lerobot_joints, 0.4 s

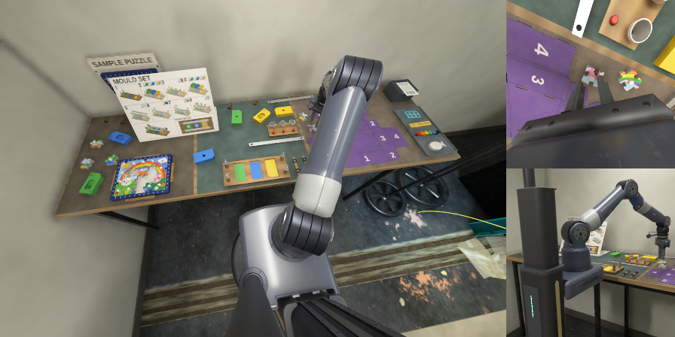R joints 27 61 56 0 62 -157, 598 -268 70, -1 0 -100, 76 65 -1, 26. Torso joints 524. Base. Camera 25 143 733, 46 -7 -89, -15 -99 0
{"j1.pos": 27.0, "j2.pos": 61.1, "j3.pos": 56.3, "j4.pos": 0.0, "j5.pos": 62.1, "j6.pos": -157.2, "grip.pos": 24, "t1.pos": 523.7, "forward.pos": 0.0, "left.pos": 0.0, "turn_left.pos": 0.0}

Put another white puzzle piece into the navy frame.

{"j1.pos": 27.2, "j2.pos": 64.1, "j3.pos": 52.8, "j4.pos": 0.0, "j5.pos": 62.7, "j6.pos": -157.4, "grip.pos": 24, "t1.pos": 523.6, "forward.pos": 0.0, "left.pos": 0.0, "turn_left.pos": 0.0}
